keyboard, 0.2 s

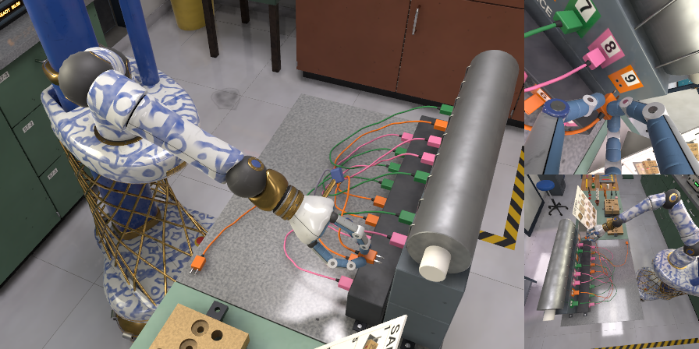R 138 781 534, 81 48 -32, -16 -35 -92, 10, tips 0 -18 145, 2 1 138, -14 12 145. Base. Camera 1754, -4 73 68, 100 6 0

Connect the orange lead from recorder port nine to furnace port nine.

> d9 f2 s5 x10 middle 1 -2 -1
